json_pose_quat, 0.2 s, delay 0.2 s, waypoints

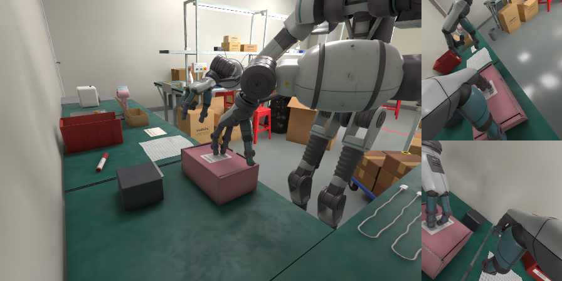R 676 -185 177, 30 7 -95, 92 23 31, 45, tips 21 13 153, 21 103 155, 8 54 93. L 659 68 117, 4 15 -99, -8 99 14, 119, tips 21 11 153, 30 -127 154, 4 -132 154. Camera 1018 537 402, -47 -80 -38, -87 50 1
{"right": {"position": [0.676, -0.185, 0.177], "rotation": [0.099, 0.609, 0.778, 0.123], "gripper": 0.045, "thumb": [0.021, 0.013, 0.153], "index": [0.021, 0.103, 0.155], "middle": [0.008, 0.054, 0.093]}, "left": {"position": [0.659, 0.068, 0.117], "rotation": [0.025, -0.039, 0.996, 0.073], "gripper": 0.119, "thumb": [0.021, 0.011, 0.153], "index": [0.030, -0.127, 0.154], "middle": [0.004, -0.132, 0.154]}}

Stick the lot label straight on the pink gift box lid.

{"right": {"position": [0.677, -0.185, 0.177], "rotation": [0.100, 0.612, 0.775, 0.120], "thumb": [0.021, 0.014, 0.153], "middle": [0.008, 0.054, 0.092]}, "left": {"position": [0.647, 0.103, 0.127], "rotation": [0.018, -0.033, 0.997, 0.068], "gripper": 0.117, "middle": [0.009, -0.126, 0.156]}}
